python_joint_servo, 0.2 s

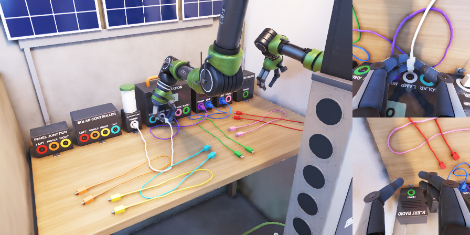R joints -9 -12 114 -41 -97 -84, 418 -244 134, 17 0 -99, 0 100 0, 31, tips 0 -24 145, 12 23 146, -12 23 147. L joints -3 7 81 -33 -85 -84, 524 237 46, 8 -12 -99, 2 99 -12, 10, tips 0 13 144, 12 -14 146, -12 -14 147. Torso joints 734. Base. Camera -452 679 584, 80 -40 -45, -47 -88 -4
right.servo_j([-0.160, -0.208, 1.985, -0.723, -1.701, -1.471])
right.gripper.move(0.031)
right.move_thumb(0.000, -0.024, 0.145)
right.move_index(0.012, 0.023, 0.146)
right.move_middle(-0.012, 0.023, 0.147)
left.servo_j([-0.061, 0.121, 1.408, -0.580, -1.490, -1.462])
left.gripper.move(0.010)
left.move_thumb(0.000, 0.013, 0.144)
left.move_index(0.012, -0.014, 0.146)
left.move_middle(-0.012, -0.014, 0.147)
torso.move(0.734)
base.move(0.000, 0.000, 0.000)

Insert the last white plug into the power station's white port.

right.move_thumb(0.000, -0.025, 0.145)
left.servo_j([-0.064, 0.143, 1.381, -0.590, -1.486, -1.465])
left.gripper.move(0.000)
left.move_thumb(0.000, -0.023, 0.119)
left.move_index(0.012, 0.020, 0.126)
left.move_middle(-0.012, 0.022, 0.125)
